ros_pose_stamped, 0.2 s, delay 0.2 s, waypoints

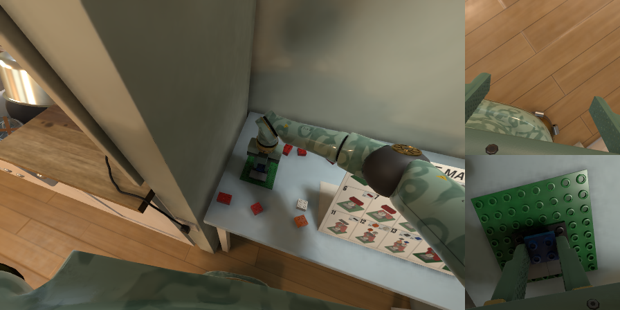R 525 -34 781, 0 0 -100, -19 -98 0, 31. L -59 315 513, -20 30 -93, 84 55 0, 110. Base. Camera 140 12 1361, 58 10 -81, 16 -99 0
right_pose: {position: {x: 0.5255, y: -0.0344, z: 0.7810}, orientation: {x: 0.996, y: -0.094, z: 0.000, w: 0.001}}
right_gripper: {position: 0.0309}
left_pose: {position: {x: -0.0588, y: 0.3147, z: 0.5126}, orientation: {x: -0.467, y: -0.864, z: -0.088, w: 0.163}}
left_gripper: {position: 0.1100}
base: {forward: 0.0000, left: 0.0000, turn_left: 0.000}

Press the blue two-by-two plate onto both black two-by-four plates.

right_pose: {position: {x: 0.5273, y: -0.0334, z: 0.7767}, orientation: {x: 0.996, y: -0.094, z: 0.000, w: 0.001}}
right_gripper: {position: 0.0209}
left_pose: {position: {x: -0.0594, y: 0.3149, z: 0.5126}, orientation: {x: -0.467, y: -0.864, z: -0.088, w: 0.163}}
base: {forward: 0.0001, left: -0.0001, turn_left: 0.000}
